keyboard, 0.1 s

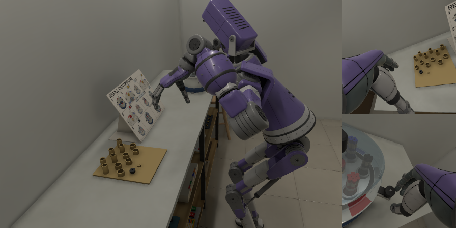R 244 594 1955, 0 100 -1, -57 1 82, 29, tips 16 26 124, 24 71 126, 6 69 126, -10 40 66. L -25 391 865, 0 100 0, 99 0 11, 96, tips 15 12 123, 21 -106 124, 4 -106 125, -13 -107 122. Base. Camera 731, -3 45 89, 100 7 0

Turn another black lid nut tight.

R> a14 r1 s5 x2 index 0 1 0
